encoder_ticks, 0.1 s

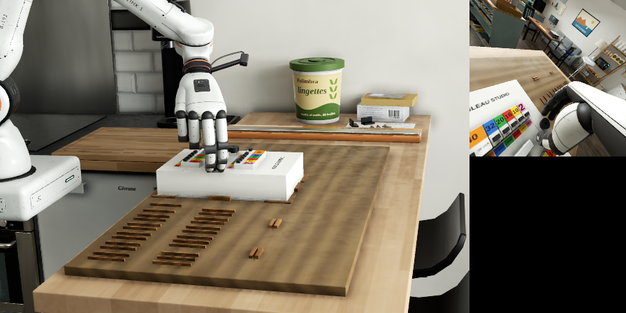R joints -19 14 113 -63 71 94, 575 36 102, 0 0 -100, 35 -94 0, 37, tips 21 37 177, 33 95 178, 8 96 178, -14 57 94, -31 56 85. Torso joints 582. Base. Camera 1034 -1577 544, -24 94 -25, 97 24 -4
1835,2205,3339,1328,2850,3114,37,21,37,177,33,95,178,8,96,178,-14,57,94,-31,56,85,582,0,0,2048

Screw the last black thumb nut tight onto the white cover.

1866,2120,3449,1321,2620,3018,37,21,37,177,33,96,178,8,96,178,-14,57,94,-30,56,85,582,0,0,2048
